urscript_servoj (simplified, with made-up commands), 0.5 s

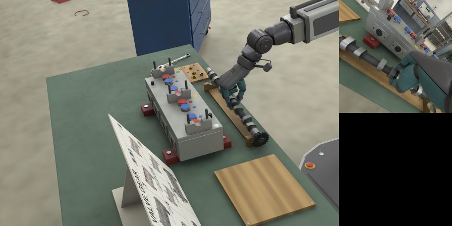R joints -1 83 22 -2 -46 2, 659 21 36, 0 -1 -100, 100 -1 0, 0, tips 16 31 122, 16 62 122, 7 32 74, -8 28 67, -17 31 58. Torso joints 626. Base. Camera 1156 1193 850, -19 -82 -55, -95 29 -12
servoj([-0.0152, 1.4437, 0.022, -0.0272, -0.8022, 0.0299])
rq_move(254)
set_thumb([0.016, 0.031, 0.122])
set_index([0.016, 0.062, 0.122])
set_middle([0.007, 0.032, 0.074])
set_ring([-0.008, 0.028, 0.067])
set_little([-0.017, 0.031, 0.058])
set_torso([0.626])
set_base([0.000, 0.000, 0.0000])

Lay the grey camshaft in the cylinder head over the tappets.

servoj([-0.0125, 1.5571, 0.024, -0.0137, -0.9078, 0.0214])
rq_move(255)
set_thumb([0.023, 0.076, 0.092])
set_index([0.026, 0.016, 0.094])
set_middle([0.007, 0.032, 0.070])
set_ring([-0.008, 0.029, 0.064])
set_little([-0.017, 0.031, 0.057])
set_base([0.000, 0.000, -0.0001])
